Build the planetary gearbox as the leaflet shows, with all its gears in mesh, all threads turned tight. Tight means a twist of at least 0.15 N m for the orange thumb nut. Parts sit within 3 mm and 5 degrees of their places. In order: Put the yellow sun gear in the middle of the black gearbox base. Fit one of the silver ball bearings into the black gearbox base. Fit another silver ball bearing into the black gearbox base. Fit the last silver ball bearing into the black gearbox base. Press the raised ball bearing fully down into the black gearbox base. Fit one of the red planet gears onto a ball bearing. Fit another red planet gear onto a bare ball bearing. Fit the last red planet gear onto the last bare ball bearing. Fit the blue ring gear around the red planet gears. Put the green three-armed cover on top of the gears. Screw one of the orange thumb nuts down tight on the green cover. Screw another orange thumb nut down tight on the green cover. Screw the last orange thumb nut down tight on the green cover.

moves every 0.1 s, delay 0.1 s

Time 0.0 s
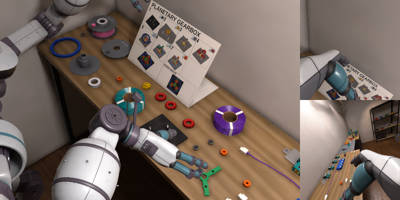C546 R528720404566562542552502415119t521486652i530630654m506630655e440695299 L497701573575558468475480405119t521513652i530370654m506370654e384749606

hold
B500499500
B500496500
B499492500
B499488500
B499484500
B499480500
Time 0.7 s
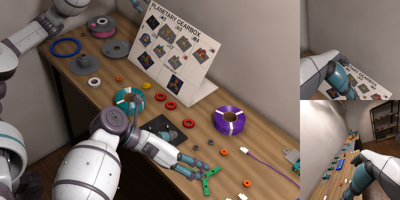C546 R529719402566562542552502415119t521486652i530630654m506630655e441695296 L497701570575558468475480405119t521513652i530370654m506370654e385749603

B499476500
B498473500
B498470500
B498468500
B498466500
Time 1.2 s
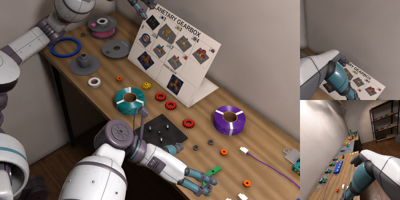C546 R533720390566562542552502415119t521486652i530630654m506630655e445695284 L502701558575558468475480405119t521513652i530370654m506370654e389749591

B498464501
B498462501
B498460500
B497460500
B497460500
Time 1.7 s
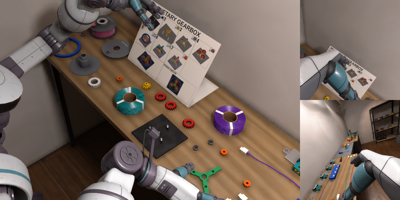C546 R540720372566562542552502415119t521486652i530630654m506630655e452695266 L508701540575558468475480405119t521513652i530370654m506370654e395749573

B497460500
B498460500
B498462500
B498463500
B498465500
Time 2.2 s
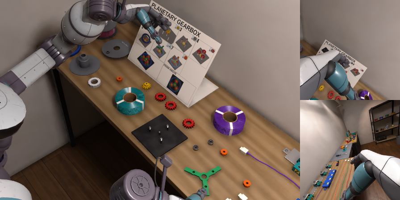C546 R546720352566562542552502415119t521486652i530630654m506630655e459695246 L515701520575558468475480405119t521513652i530370654m506370654e402749553

B498467501
B498470501
B498472500
B498475500
B499479500
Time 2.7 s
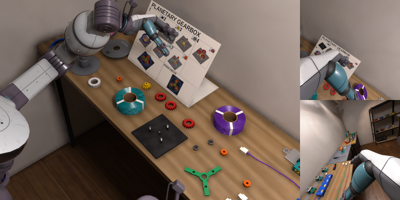C546 R552720336566562542553502415119t521486652i530630654m506630655e464695230 L520701505575558468475480405119t521513652i530370654m506370654e407749537

B499483500
B499487500
B499491500
B500495500
hold
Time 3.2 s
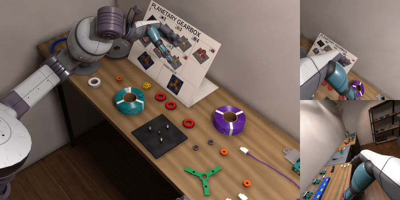C546 R555720328566562542553502415119t521486652i530630654m506630655e467695222 L523701497575558468475480405119t521513652i530370654m506370654e410749529

hold
hold
hold
hold
hold
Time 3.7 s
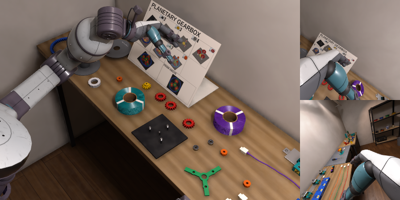C546 R555720328566562542553502415119t521486652i530630654m506630655e467695222 L523701497575558468475480405119t521513652i530370654m506370654e410749529

Li499500500m500506500
Li496500500m500535495
Li494500499m501565470
Li493500499m502564449
Lm503539446
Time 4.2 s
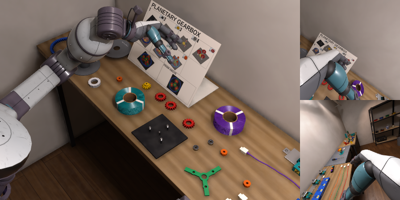C546 R555720328566562542553502415119t521486652i530630654m506630655e467695222 L523701497575558468475480405105t521514652i526371653m506406648e410749529

Lm502513466
hold
Lm500501496
hold
Lt500499500i500508502
L499503500501501501500t500496501i500512502
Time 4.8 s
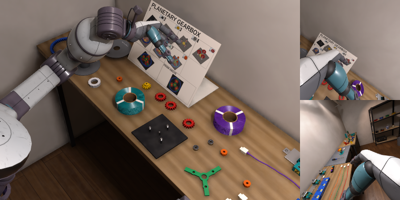C546 R555720328566562542553502415119t521486652i530630654m506630655e467695222 L523701497575558468475480405085t521514652i522371653m508445593e410749529

L497506499503502502500t500493501i500514501
L496510498505503503500t500490501i500512500
L494512497507504504500t500489501i500510500
L493515496508505505500t500489500i500510500
L492518495510505506500t500489500i500511494
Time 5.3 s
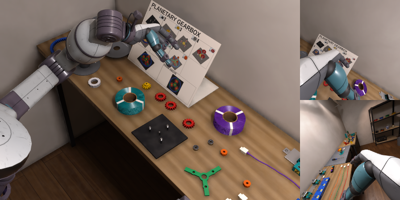C546 R555720328566562542553502415119t521486652i530630654m506630655e467695222 L521705496571563469472485405065t522503653i522389654m508445593e408750530

L491520494510506507500t500489500i501511489
L491520494511506507500t500491498i502510484
L490521494511507507500t500490492i501503492
L490522493511507507500t502489485i501502493
L490522493511507507500t502489488i500501500e488497504
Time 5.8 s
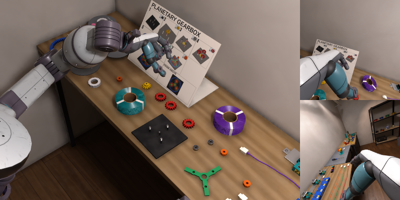C546 R555720328566562542553502415119t521486652i530630654m506630655e467695222 L516716493560576476463500407041t522487651i524406640m508445593e402750532

L491522493511507507500t501485499i502512494m500500497e489496504
L490522492511507508500t499502502i500501498m500501500
L490523493512507508500t500501494i500498499m500500501
L490523493512507507500i499494501
L490523493512507507500
